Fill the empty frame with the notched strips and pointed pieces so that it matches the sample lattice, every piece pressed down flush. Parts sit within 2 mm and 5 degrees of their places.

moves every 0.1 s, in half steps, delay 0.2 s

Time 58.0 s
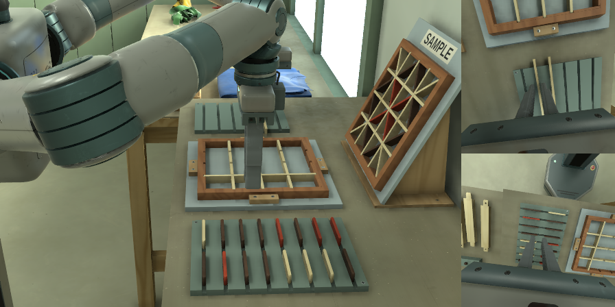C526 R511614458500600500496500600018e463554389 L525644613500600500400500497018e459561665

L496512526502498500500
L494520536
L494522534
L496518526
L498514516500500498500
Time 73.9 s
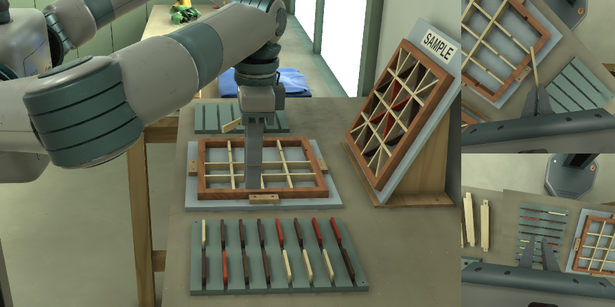C526 R511614458499600500496500600018e463555389 L514638589500600500423500564005e464556658

L496500438500546500500
L496498438500546500500
L496498438500544500500e535496453
L496498438498544500500
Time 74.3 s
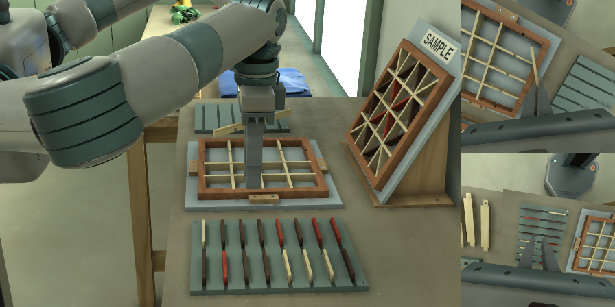C526 R511614458500600500496500600018e463555389 L513638578500600500444500583005e470556652

L496498438498544500500
L496500438500544500500
L495502441500542500500
L495506448500538498500
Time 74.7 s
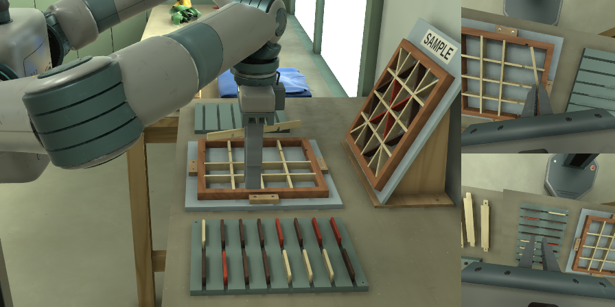C526 R511614458500600500496500600018e463555389 L513638567500600500467500595005e476556644

L496510456498532498500
L495512466498524500500
L497512477500518500500
L499510487500510500500
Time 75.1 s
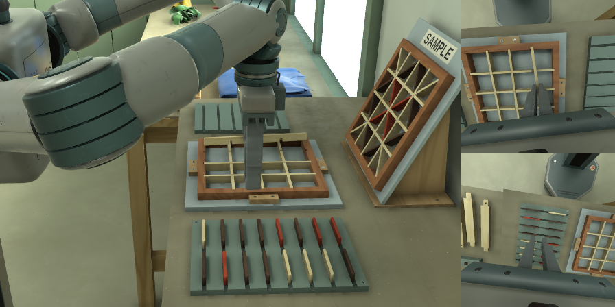C526 R511614458499600500496500600018e463555389 L513640558500600500489500599005e481557637

L499508494500506500500
L498506498
hold
L498500502
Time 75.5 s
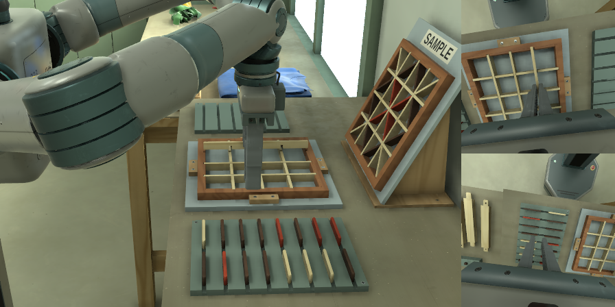C526 R511614458499600500496500600018e462555389 L513642556500600500496500600005e482558634

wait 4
L497498503
Le501496496
hold
hold
